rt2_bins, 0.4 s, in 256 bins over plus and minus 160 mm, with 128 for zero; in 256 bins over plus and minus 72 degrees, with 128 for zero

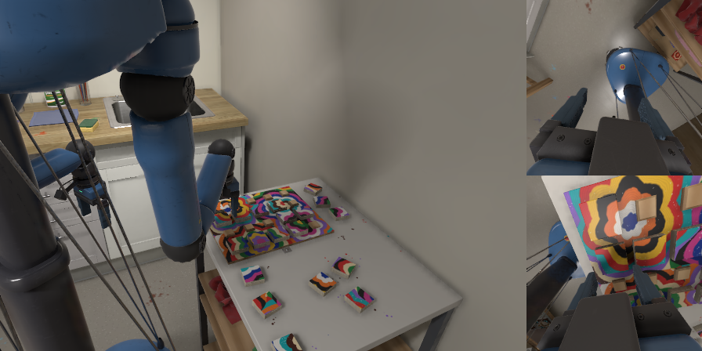R 402 -76 904, -1 -2 -100, 85 -53 0, 66. L 147 224 906, 0 0 -100, 0 -100 0, 94. Base. Camera -293 -671 1571, 73 47 -49, 56 -83 5

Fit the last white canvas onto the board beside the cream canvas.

0 83 50 128 125 130 123 77 128 128 128 128 128 128 0 128 128 128
